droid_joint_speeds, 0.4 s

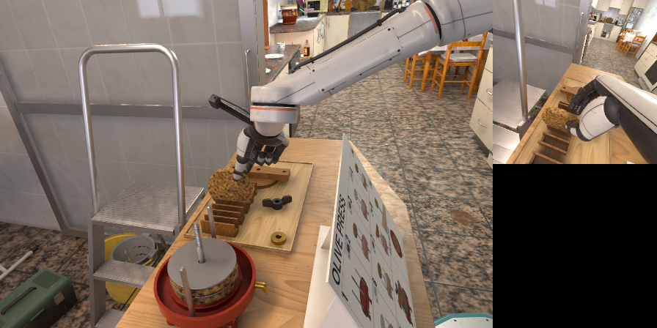R joints -21 44 72 -69 73 117, 820 118 142, 42 5 -91, 11 -99 0, 25, tips 21 43 177, 34 89 178, 9 89 177, -14 57 94, -30 55 84. Torso joints 557. Base. Camera 481 781 555, 39 -79 -47, -91 -40 -7

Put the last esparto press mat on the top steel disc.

[0.01, 0.07, -0.06, 0.00, -0.02, 0.01, 0.82, 0.000, 0.000, 0.000, 0.000, 0.000, 0.000, 0.000, 0.000, 0.000, 0.000, 0.000, 0.000, 0.000, 0.000, 0.000, 0.000, 0.000, 0.000, 0.000]
